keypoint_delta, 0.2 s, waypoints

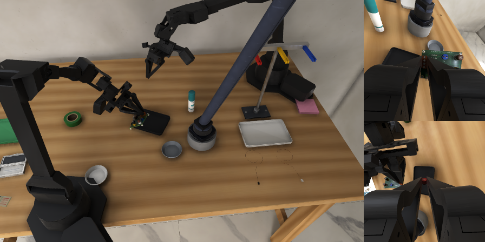R -108 557 687, -41 88 -25, 20 35 92, 7. L -135 628 576, 77 56 -31, -20 -25 -95, 6. Camera 726, 0 76 65, 100 -1 0

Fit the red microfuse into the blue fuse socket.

R500491502480486495474485486 L485499530521479517515480508
